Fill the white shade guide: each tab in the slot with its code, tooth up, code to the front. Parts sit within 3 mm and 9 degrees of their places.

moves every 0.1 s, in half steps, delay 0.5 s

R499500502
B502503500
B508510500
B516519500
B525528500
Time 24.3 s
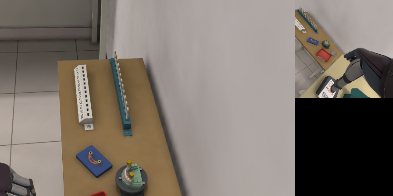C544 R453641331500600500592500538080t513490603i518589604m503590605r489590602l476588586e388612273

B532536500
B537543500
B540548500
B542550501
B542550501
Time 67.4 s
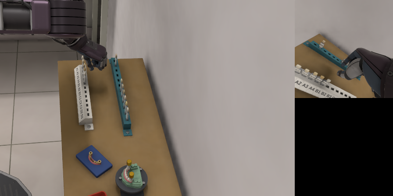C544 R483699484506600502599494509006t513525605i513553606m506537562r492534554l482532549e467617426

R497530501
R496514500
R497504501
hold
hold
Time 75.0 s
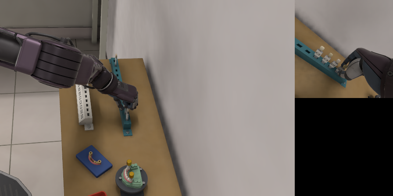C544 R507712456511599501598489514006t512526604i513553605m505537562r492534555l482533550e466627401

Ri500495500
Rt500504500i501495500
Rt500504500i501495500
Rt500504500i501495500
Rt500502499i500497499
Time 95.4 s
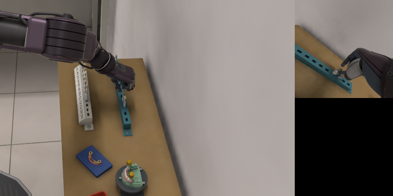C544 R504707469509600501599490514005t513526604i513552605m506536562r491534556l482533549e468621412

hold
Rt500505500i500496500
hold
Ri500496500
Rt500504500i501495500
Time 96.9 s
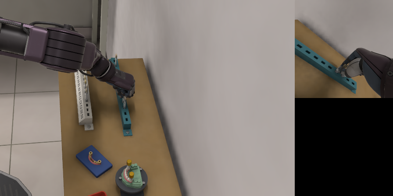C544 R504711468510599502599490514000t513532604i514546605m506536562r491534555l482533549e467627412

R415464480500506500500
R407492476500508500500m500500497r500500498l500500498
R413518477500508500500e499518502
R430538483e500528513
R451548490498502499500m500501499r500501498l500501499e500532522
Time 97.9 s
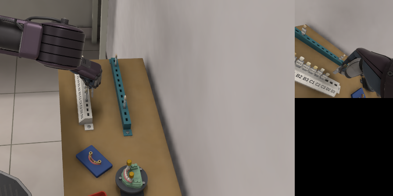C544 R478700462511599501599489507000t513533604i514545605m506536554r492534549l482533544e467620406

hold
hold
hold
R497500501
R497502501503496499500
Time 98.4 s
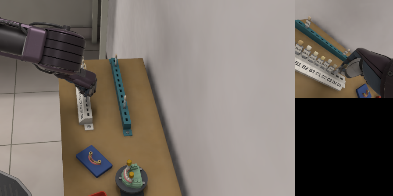C544 R476707461512599500599488506000t513533604i514545605m506537553r492534548l482535544e467625408

R496506503503494499500
R496510500503496499500
R497510501
R497512501
R497512501
R499510502
R499510502
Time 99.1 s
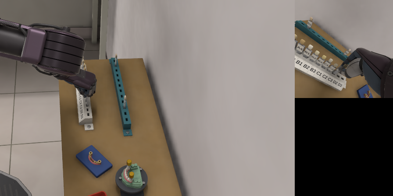C544 R476707461512599502599488509000t513533604i514545605m506537553r492534548l482535544e467626408

R497512501
R497510501
hold
hold
Rt501506499i501493498r500501499l500501499
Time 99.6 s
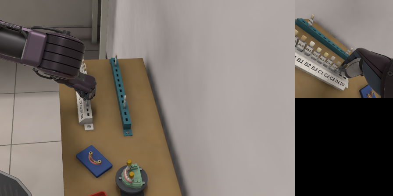C544 R476711461512599503599488509000t513533604i514545605m506537553r492534548l482535544e467628408

Rt500502499i500497499l500500499
Rt500499500i500501500r500499500l500500501
Rt500497500i500503500r500499501l500499501
Rt500496500i499505500
hold
Rm500500502r500500501l500500501
Rt500498500i500502500m500499504r500500503l501499503
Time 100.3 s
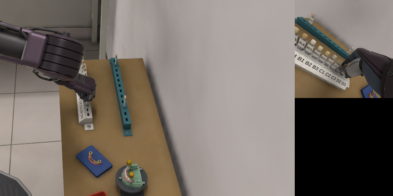C544 R476712461512599503599488509000t512533604i514546605m506537553r492535547l482535543e467629409

R497496501t500498500m500500503r500499503
R497480501i500501500m499500506r500499503
R499460502r500500504l500500501
R517444502m500500504l500500501
R541436503497498501500m500500502r500501503l500500501
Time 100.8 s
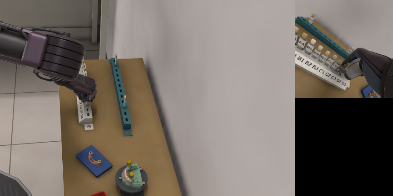C544 R476712461512599503599488509003t512529604i513551605m506537554r492534549l481534544e466629409

R571452503497496501500l500500501
R595474505499496502500m500500501l500500501
R606500504499496502500m500500501l500500501e498496486
R600516503500494500500l501500502e499516497
R566538503l500500501e499532506
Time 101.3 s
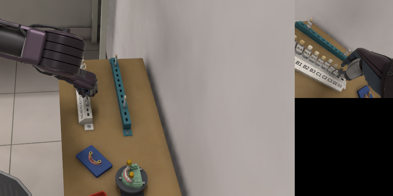C544 R477705461512599503599488509005t512527604i513552605m505537561r492533554l482533547e467624407

R532554503498498499500l500500501
R508554502
R499540502
R497520501
hold
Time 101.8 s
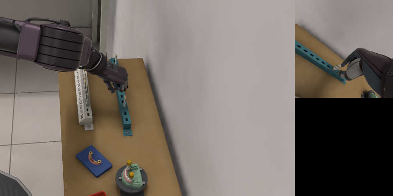C544 R501701462510599502599490513005t512527604i513552605m505537562r492534555l482533549e467619403

R497500501
hold
Rt500503500i500495500
hold
Rt500503501i500495500
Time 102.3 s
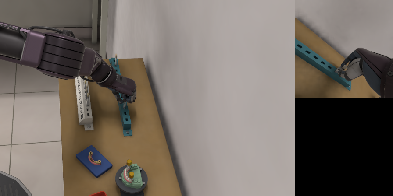C544 R505711462510599501599490514005t512527604i513552605m505537562r492534555l482533550e467627407

Rt501503501i501494500
Rt500504500
Rt500506500i501495499
Rt500503499
Rt501507497i501492497m500500499r500500499l501500499
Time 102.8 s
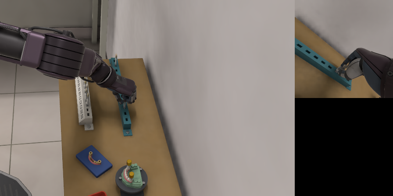C544 R505712462510599501599490514002t512529604i513549606m505537562r492534555l482533550e467627407

Rt502510496i502489496m500500497r500500497l501500498
hold
R497496501m500500497l500500498
R497480501m500500497r500500498l500500498
R496460500r500500498
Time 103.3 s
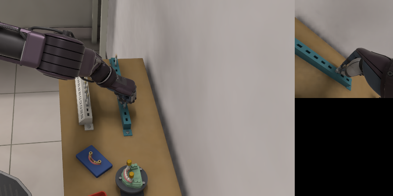C544 R505712462510599501599490514000t512531605i514545606m505537562r492534555l482533550e467627407

R485440499
R471426496500504500500m500500497r500500498l500501498
R444432491501506498500
R422452486501506498500
R409482484500506500500m500500498r500500498l500501498e498492483
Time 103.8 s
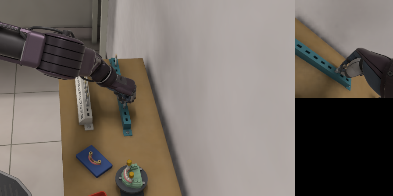C544 R505710462510599501599490514000t513532604i515544606m505537558r492534552l482533547e467626406

R406508482500508500500e499512497
R420532485500506500500e500528509
R440546489499504502500e499540511
R466548496t502510497m500501499r499501499e498540512
R482542500e499530511
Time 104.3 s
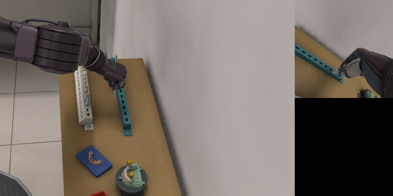C544 R495695460512599502599488511000t513532604i515544606m505537555r492534550l482534545e467617399

R491528500
R496514500
R497506501
Rr500501499
hold
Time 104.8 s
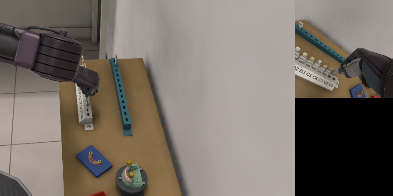C544 R478703456511599501599489506000t513532604i515544606m505537553r492534548l482535543e466624401

hold
R497500501500502500500
R497500501498506499500
R497504501498506499500e502500514
R499508502e502496513
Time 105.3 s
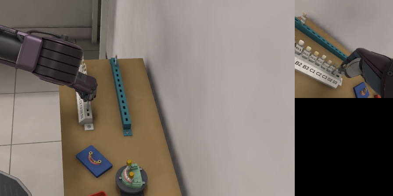C544 R477707456511599501599489506000t513532605i515544606m505538552r491535547l482535543e466626402

R499510502e501502507
R499510502
R497512501t503510497r500501500
R497510501
R497510501
R497512501
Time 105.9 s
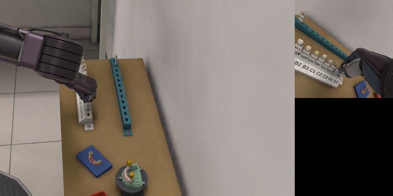C544 R477708456511599500599489503000t513532605i515544606m505538552r491536547l482535543e467626404

R497510501
hold
hold
Rt501505498i500495498
Rt499500500i500499500
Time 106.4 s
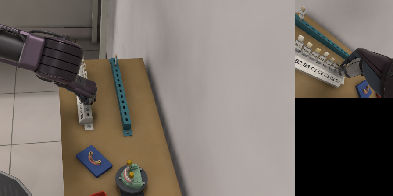C544 R477711456511599500599489503000t514532605i515544606m505538552r491536547l482535543e466628405

Rt500498500i500502500
Rt500496500i500504500
Rt500493500i499508499m500499502r500500501l500500501
Rt500493500i498512499m500500505r500500503l500499503
Rt500497500i499507499m500500505r500499504
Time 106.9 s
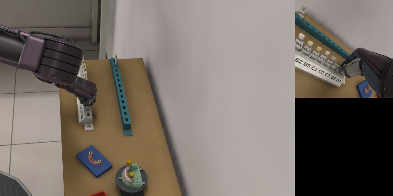C544 R477712456511599500599489503000t513532605i515544606m505538552r491536547l482535543e466629405

Rt500501500i499502500m500500504r500498506l501498504
R499488502t500502500l500500503
R499470502m500500502r500500503
R504454509m500500502r500500502l500500501
R512442524l500500501
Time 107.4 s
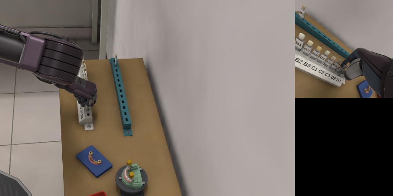C544 R477712456511599500599489503008t513524605i514553605m505537556r491536549l482534545e466629405

R520446549500498500500m500500502e507452533
R525466577500496500500e507456569
R529484596500494500500m500500502
R527492604500494500500
R522494604500494500500
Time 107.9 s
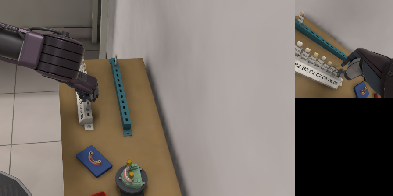C544 R478705457511599500599489503006t513526605i513553606m505537559r492535554l482534548e467626404

R520498603500494500500
R522500604500494500500
R522504604501494498500e477530574
R525508599501494498500
R530518590501494498500
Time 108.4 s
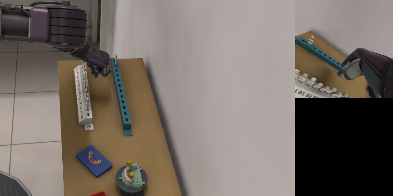C544 R485699479511599500599489507006t513526605i513553606m505537562r492534555l481534549e468618420

R527530569
R517546536
R506550510501498498500e481550515
R501542498e488546501
R497528496e492532498
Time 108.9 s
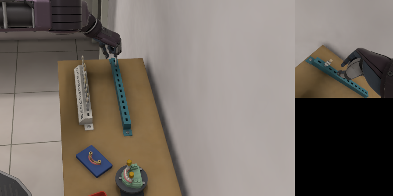C544 R492700505510599501599490512006t513526605i513553606m505537562r492534555l481534549e462624441

hold
R497502501
hold
hold
Rt500506500i501493500l501499501
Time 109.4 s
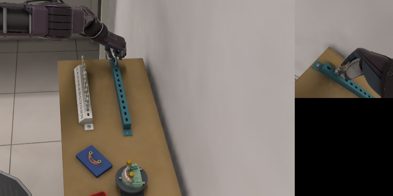C544 R495711512511599501598489514006t513526605i513553606m505537562r492534555l481534549e456636450

hold
Rt500506500i501492500
Rt500506500i501494499
Ri500496499
Rt500505498i500494498
R497488501t501509496i501489496m500500497r500500498l500500498
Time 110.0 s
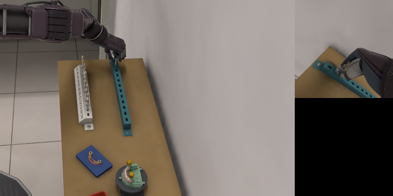C544 R495712512511599501598489514005t513527605i513552606m505537562r492534555l482534549e455637450

R499468502t501509496i502489496
R493446492t501511496i502489496r500500498l501500498
R482428479500502500500m500500497r500500498l501500498
R473428457r500500498
R469444430500502500500m500500497r500500498l500500498
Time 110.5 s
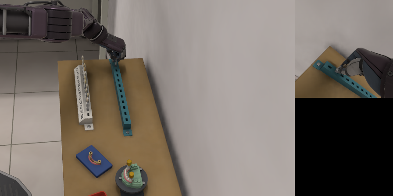C544 R495712512511599501598489514000t513532605i514546606m505537562r492534555l482533550e455637449

R471464408500504500500e532450422
R477478398499504502500m500500498r500500498l500500498e525446427
R481488395499506502500e519444433
R482494396m500500498r500500498l500501498
R482500396500504500500e509474423
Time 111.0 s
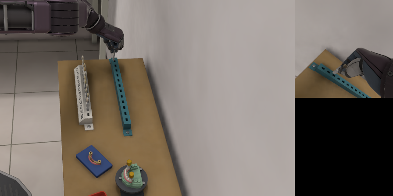C544 R492698508511599502598489513000t512532605i514544606m505537557r492534552l483533547e461627443

R481506393499506502500m500500498r500501498e505486417
R480514397
R478520400498504499500
R472532415498504499500
R470542437e493538444
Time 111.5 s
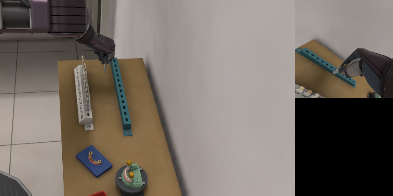C544 R487692483511599502599489510000t512532605i514544606m505537555r492534550l482533544e467614423

R473546461m500501500r500501499l500501499e494542468
R482544484e497538494
R490532497e499524506
R495522502
hold
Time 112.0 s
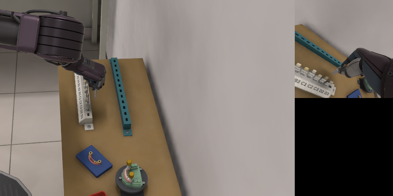C544 R482697456512599501599488506000t512532605i514544606m506537553r492535548l482534544e467615403

R497502501
hold
hold
hold
hold
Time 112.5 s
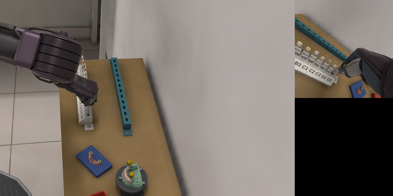C544 R478706451511599501599489506000t512532605i514544606m505538553r492536547l482535543e466623400

hold
R499500502
R499504502502498501500t503511497
R499508502
R497510501
R497510501
R497512501
R496512503
R496510503
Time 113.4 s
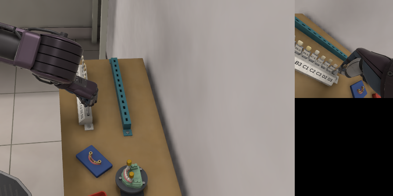C544 R478707451511599501599489506000t513532605i514544606m505538553r492536547l482535543e466623400

R499510502
R499510502
R497506501
R497500501
hold
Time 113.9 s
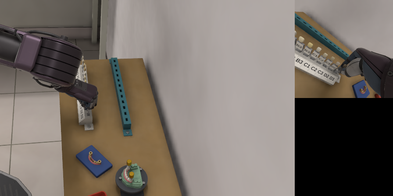C544 R478710451511599501599489507000t513532605i514545606m505538553r492536547l482535543e466625400

R499500502
hold
hold
hold
Rt501510496
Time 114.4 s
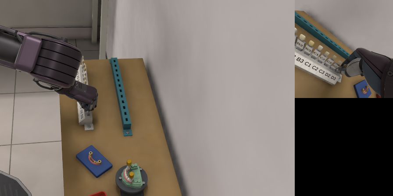C544 R478712451511599502599489507000t513533605i514545606m505538553r492536547l482535543e466627400

Rt501505498i501495498
Rt500499500i500501500
Rt500498500i500502500
Rt500496500i499504500
Rt500491500i499510500m500499502r500500501l500500501
Ri499509500m500499503r500499503l500499502
Rt500496500i499506500m500499506r500497504l500498505
Rm500500503r500499505l500499503
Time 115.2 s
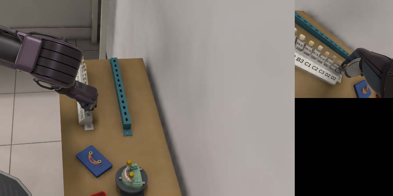C544 R478712451511599501599489507000t513532605i514545606m505538553r492536547l482535543e466627400

Ri500499500m500500502
Rm500500502r500500502l500500501
R497488501m500501503r500500502
R497470501m500500502l500500501
R494446499m500500502r500500502l501500503
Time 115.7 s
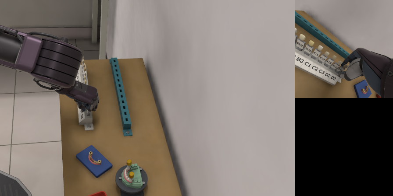C544 R478712451511599501599489507010t513523605i513555606m506537556r492534550l482534545e466627401

R488424498
R470420498
R448426495m500500501
R441442492e505390573
R463466494e500414568
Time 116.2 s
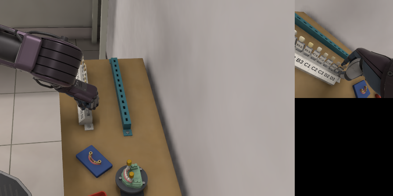C544 R478709451511599501599489507009t513524605i513554606m506537560r492534554l482533547e466625400

R485488499
R496500498
hold
hold
hold
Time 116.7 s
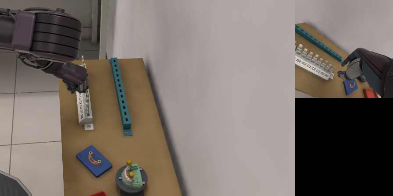C544 R469691450511599502599489507009t513524605i513554606m506537562r492534555l482533550e467607403

hold
hold
R498500504
hold
hold
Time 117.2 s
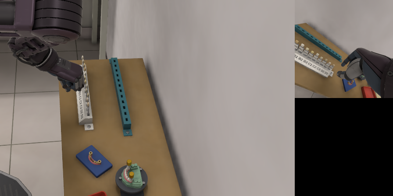C544 R468690449511599502599489507009t513524605i513554606m506537562r492534555l482533550e467602407

hold
hold
hold
hold
hold
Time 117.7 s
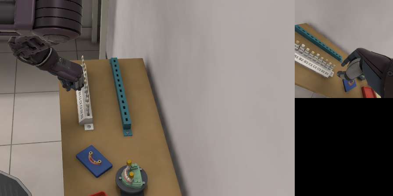C544 R468690449511599502599489507009t513524605i513554606m506537562r492534555l482533550e467603407

hold
hold
hold
hold
hold
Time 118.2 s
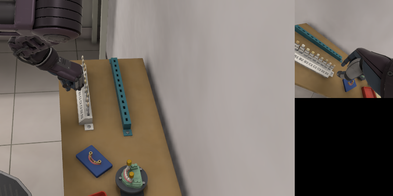C544 R467690450511599501599489507009t513524605i513554606m506537562r492534555l482533550e467603407

hold
hold
hold
hold
hold
